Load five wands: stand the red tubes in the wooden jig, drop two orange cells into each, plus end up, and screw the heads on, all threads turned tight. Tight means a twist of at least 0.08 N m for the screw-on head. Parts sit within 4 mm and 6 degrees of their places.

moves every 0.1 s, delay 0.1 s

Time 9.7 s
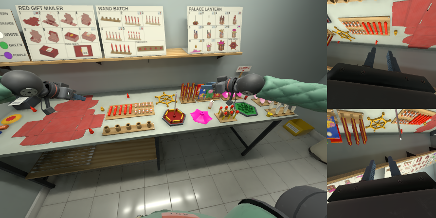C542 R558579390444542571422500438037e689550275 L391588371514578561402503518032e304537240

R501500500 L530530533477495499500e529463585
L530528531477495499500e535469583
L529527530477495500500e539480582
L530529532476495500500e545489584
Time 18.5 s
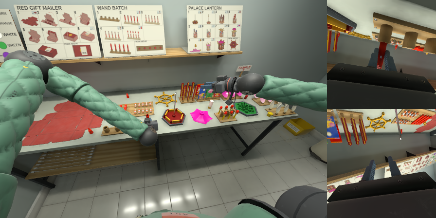C542 R556579389444542571422500438037e687550274 L473634376487541590401500485018e381537346

hold
hold
L499497499
L499490498
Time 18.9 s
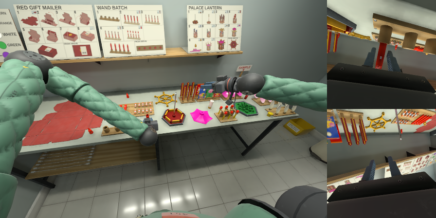C542 R556579389444542571422500438037e687550273 L473634375487542590401500485032e381537346

L499481499e497487497
L498468500499500500500e494475493
L496461502497500500500e488469488
L489467508491500499500e475470480
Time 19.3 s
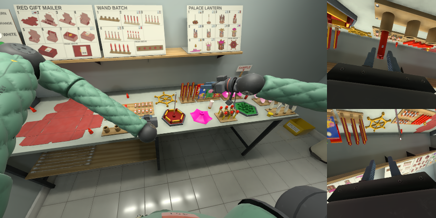C542 R556579389444542571422500438037e688550273 L472625376487543589401499485032e379531344

L481483514485500497500e468476475
L470499523476499496500e459479469
L462510529469500495500e459484467
L457514532465500494500e457505469
